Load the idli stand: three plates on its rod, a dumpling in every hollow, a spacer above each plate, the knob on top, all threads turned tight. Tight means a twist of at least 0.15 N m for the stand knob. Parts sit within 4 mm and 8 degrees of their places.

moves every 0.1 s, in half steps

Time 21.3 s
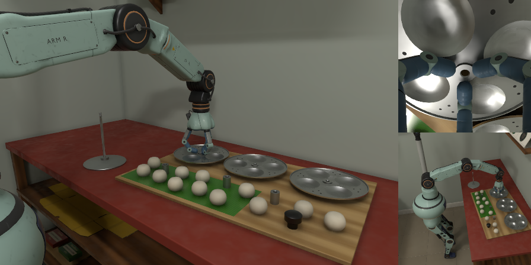C515 R499584494500600500600500498020t500481633i515509633m485509633e454486429

Rt500504500i496497500m504497500
Rt500504500i499500500m500500499
Rt500502500m500500499
Rt500503498i494497496m506497496
Rt500505495i490494492m511494493
hold
Rt500506495
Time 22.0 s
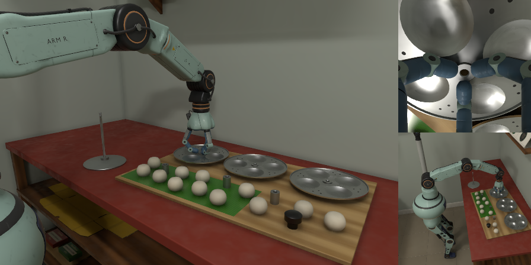C515 R500584494500600500600500498018t500483633i515508633m485508633e454486429

hold
Ri489494493
R500498500t500507495m511494493
R500484500m512494493
R500472500t500508495i488494492
R500478500t500509494i487494490m513494491
R500490500m513493491
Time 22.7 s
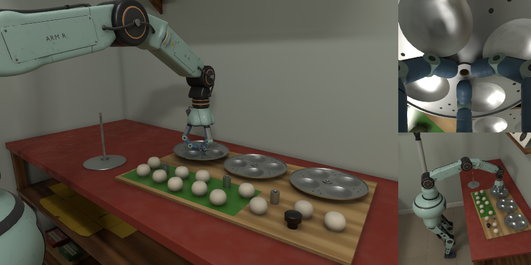C515 R499580494500600500600500498018t500483633i515508633m485508633e453483429

Ri486493490m514493490
hold
R496496499
R473476498500502500500
R449452500500504500500
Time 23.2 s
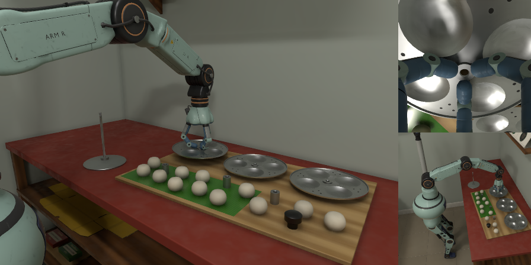C515 R497578494500600500600500497018t500483633i515508633m485508633e452480428

R430434500498506499500
R422426498498508499500
R422420498499508502500
R424416498499510502500
R427414497499510502500
